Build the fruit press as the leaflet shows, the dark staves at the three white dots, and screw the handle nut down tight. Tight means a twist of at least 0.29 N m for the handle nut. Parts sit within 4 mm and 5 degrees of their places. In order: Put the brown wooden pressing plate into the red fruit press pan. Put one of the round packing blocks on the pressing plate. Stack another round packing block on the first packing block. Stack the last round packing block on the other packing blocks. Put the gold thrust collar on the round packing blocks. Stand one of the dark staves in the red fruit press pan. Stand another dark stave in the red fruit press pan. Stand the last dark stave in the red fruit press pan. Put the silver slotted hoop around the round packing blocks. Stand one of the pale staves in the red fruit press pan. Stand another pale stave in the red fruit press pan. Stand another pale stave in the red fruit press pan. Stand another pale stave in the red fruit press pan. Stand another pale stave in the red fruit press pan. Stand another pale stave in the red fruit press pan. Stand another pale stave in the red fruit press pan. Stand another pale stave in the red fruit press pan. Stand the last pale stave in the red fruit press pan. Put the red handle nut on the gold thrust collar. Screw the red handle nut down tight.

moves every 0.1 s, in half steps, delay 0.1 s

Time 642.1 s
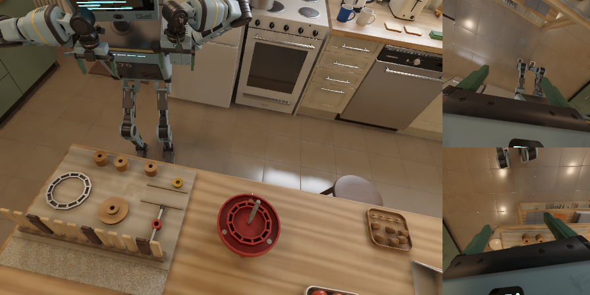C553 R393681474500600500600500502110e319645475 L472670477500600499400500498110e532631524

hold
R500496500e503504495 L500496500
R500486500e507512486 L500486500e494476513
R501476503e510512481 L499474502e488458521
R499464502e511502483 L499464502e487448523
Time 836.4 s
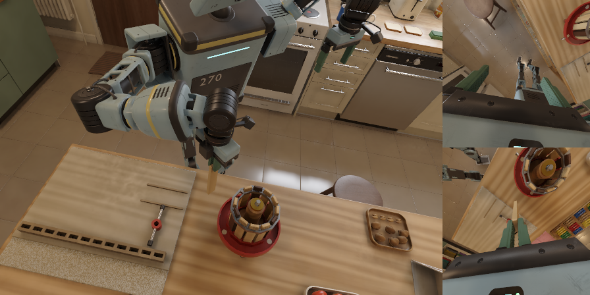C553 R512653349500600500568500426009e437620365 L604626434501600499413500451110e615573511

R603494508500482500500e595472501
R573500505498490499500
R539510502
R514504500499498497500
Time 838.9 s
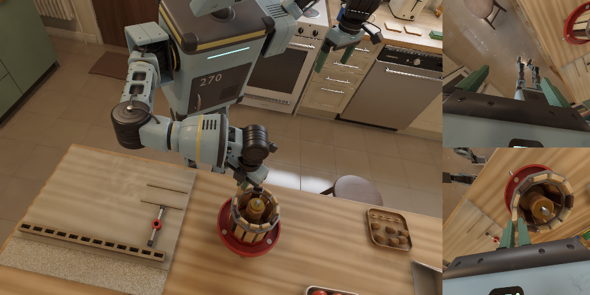C553 R533685351500600500575500434009e457631362 L604626434500600499413500451110e615574511

R499534502
R500528500
R500530500
R500526500
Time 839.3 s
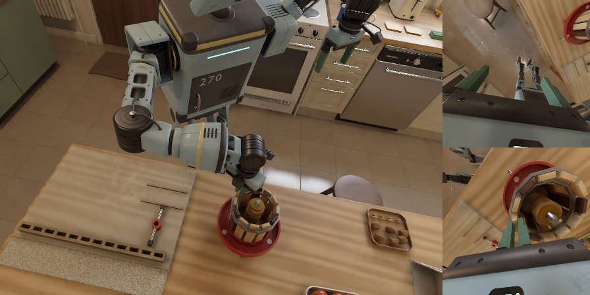C553 R533693351500600500575500434009e457635362 L604626434500600499413500451110e615573511

R500520500
hold
R500508500
hold
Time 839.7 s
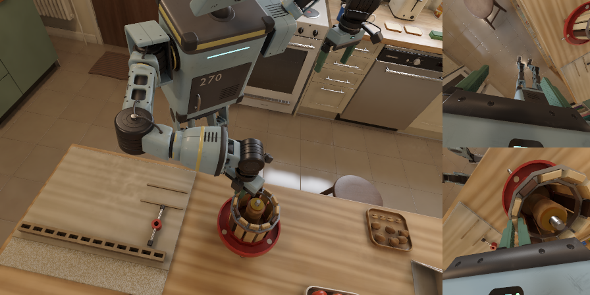C553 R533696351501600500575500434009e457636362 L604626434500600499413500451110e615573511

hold
R500508500500500500535
hold
hold
hold
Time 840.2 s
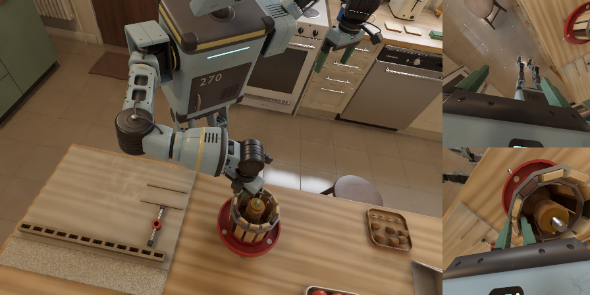C553 R533698351500600500575500434028e458637362 L604627434500600499413500451110e615574511

hold
hold
R500488500
R500470500
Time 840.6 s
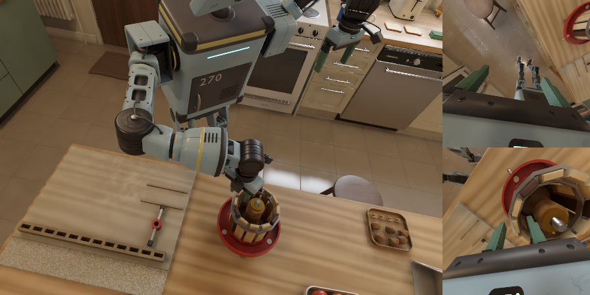C553 R533697351500600500575500434044e457637362 L604626434500600499413500451110e615573511

R493456500500506500500
R482452498500514500500
R466462494500532500500
R447480493502556501500
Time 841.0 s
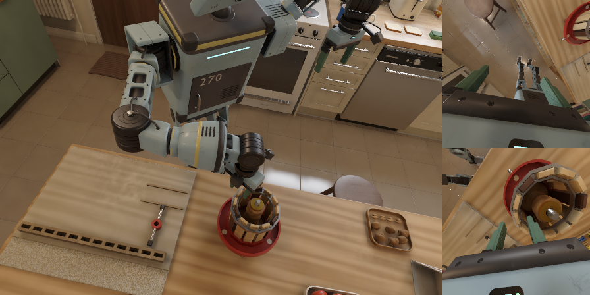C553 R532689351501600500572499431044e455633362 L604626434500600499413500451110e615573511

R432498491502576501500e437492504
R426512489500584500500
R423522490500586500500
R418530489500588500500
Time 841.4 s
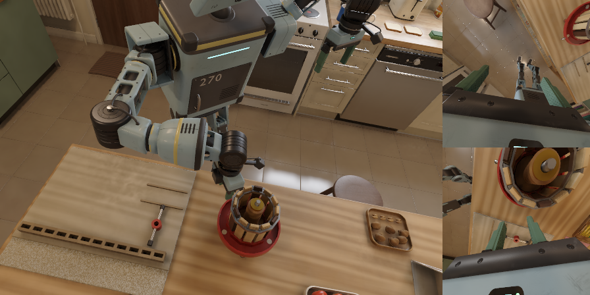C553 R518688349500600500529500404044e443631362 L604627434500600499413500451110e616574511

R418534489500588500500
R417540491502588501500
R418544489502588501500e434512523
R420548490500588500500
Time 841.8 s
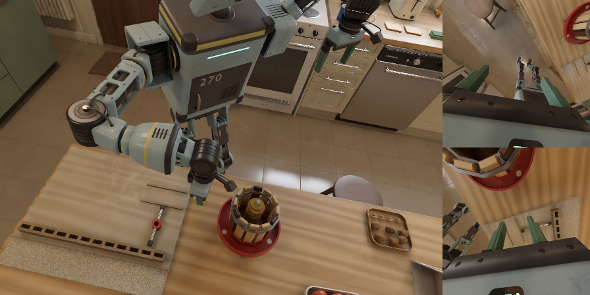C553 R501695346500600500464500407044e427635366 L604626434500600499413500451110e615574511

R420550490500586500500
R417556491502586501500
R420560487500588500500
R421566489500588500500
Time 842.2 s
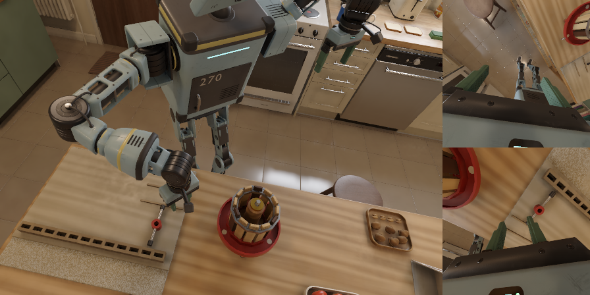C553 R483706344500600500415500448044e413639372 L604626434500600499413500451110e615574511

R427572490500584500500
R433580492500578500500e471516522
R448576495500558500500
R470558495499528502500
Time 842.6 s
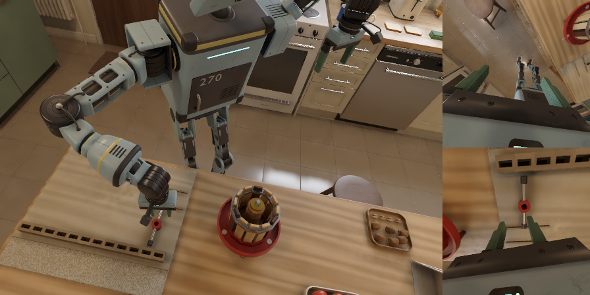C553 R468722342501600501400501508044e404644378 L604626434500600499413500451110e615574511

R488536497499508502500
R498516499
hold
hold
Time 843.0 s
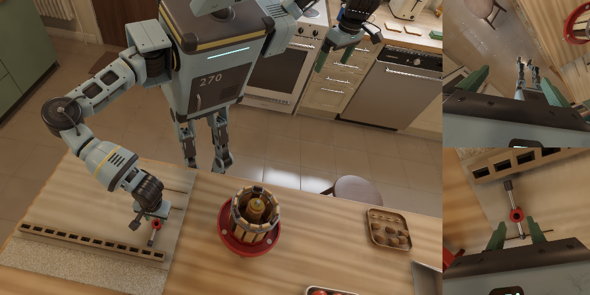C553 R463731341500600500402500522044e404646378 L604626434500600499413500451110e615574511

hold
hold
R500500500500500500514
hold
hold
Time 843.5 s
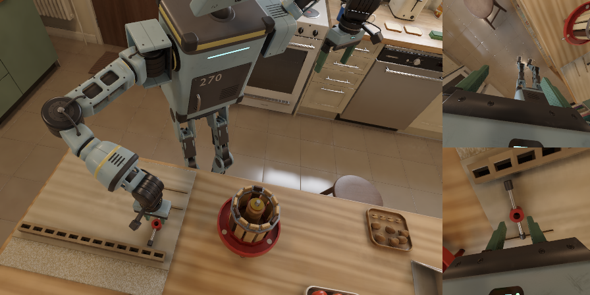C553 R464731341500600500402500521047e404646378 L604626434500600499413500451110e615574511

hold
R500506500
R500520500501498498500
R500534500
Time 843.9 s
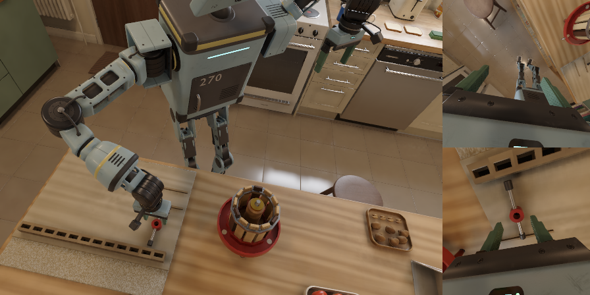C553 R464731341500600500402500521058e404646378 L604626434500600499413500451110e615574511

R498540499500498500500
R498540499500498500500
R497536501500498500500
R497526501
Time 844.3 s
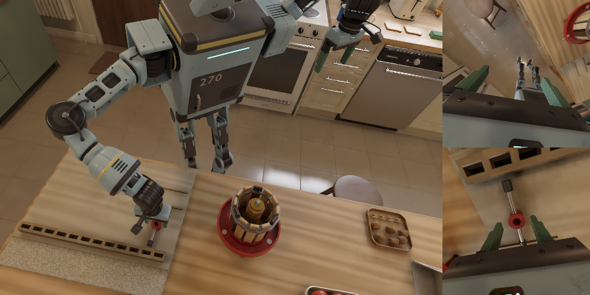C553 R463739341501600501402501520058e406649377 L604626434500600499413500451110e615574511

R500512500
hold
hold
hold
R500500500500498500460
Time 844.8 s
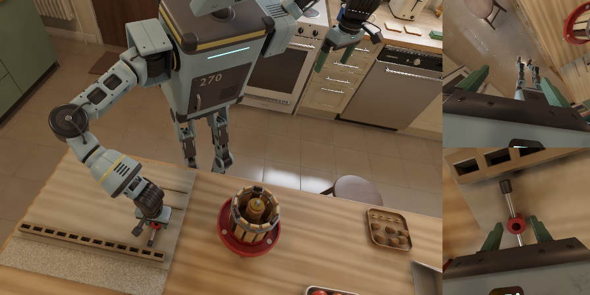C553 R463742341501600501402501519058e407650377 L604626434500600499413500451110e615574511

R500500500500498500460
R500500500500500500460
R500500500500500500463
hold
